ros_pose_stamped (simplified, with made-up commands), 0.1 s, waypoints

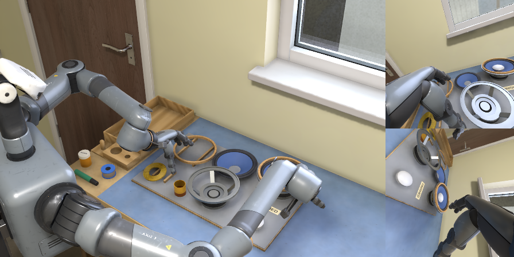R 718 -349 188, 62 -11 -78, 23 97 5, 96, tips 17 -13 122, 29 106 123, 6 107 125, -13 40 67. L 518 14 188, 34 -22 -92, -85 -49 -19, 96, tips 17 13 122, 29 -106 123, 6 -107 125, -18 -107 121. Base. Camera -146 -1007 1193, 46 66 -59, 80 -60 -4
right_pose: {position: {x: 0.7182, y: -0.3485, z: 0.1884}, orientation: {x: 0.120, y: 0.936, z: -0.015, w: 0.332}}
right_gripper: {position: 0.0960}
right_thumb: {thumb_x: 0.0169, thumb_y: -0.0130, thumb_z: 0.1218}
right_index: {index_x: 0.0291, index_y: 0.1060, index_z: 0.1235}
right_middle: {middle_x: 0.0056, middle_y: 0.1070, middle_z: 0.1246}
right_ring: {ring_x: -0.0131, ring_y: 0.0401, ring_z: 0.0671}
left_pose: {position: {x: 0.5181, y: 0.0143, z: 0.1885}, orientation: {x: 0.840, y: -0.502, z: 0.205, w: 0.007}}
left_gripper: {position: 0.0960}
left_thumb: {thumb_x: 0.0168, thumb_y: 0.0127, thumb_z: 0.1220}
left_index: {index_x: 0.0291, index_y: -0.1060, index_z: 0.1235}
left_middle: {middle_x: 0.0056, middle_y: -0.1069, middle_z: 0.1246}
left_ring: {ring_x: -0.0180, ring_y: -0.1070, ring_z: 0.1210}
base: {forward: 0.0000, left: 0.0000, turn_left: 0.000}

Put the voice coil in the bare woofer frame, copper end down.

right_pose: {position: {x: 0.7179, y: -0.3485, z: 0.1884}, orientation: {x: 0.119, y: 0.934, z: -0.016, w: 0.336}}
right_thumb: {thumb_x: 0.0168, thumb_y: -0.0127, thumb_z: 0.1219}
right_index: {index_x: 0.0291, index_y: 0.1059, index_z: 0.1235}
right_ring: {ring_x: -0.0134, ring_y: 0.0399, ring_z: 0.0684}
left_pose: {position: {x: 0.5260, y: 0.0283, z: 0.1845}, orientation: {x: 0.843, y: -0.490, z: 0.217, w: -0.036}}
base: {forward: 0.0002, left: 0.0000, turn_left: 0.000}
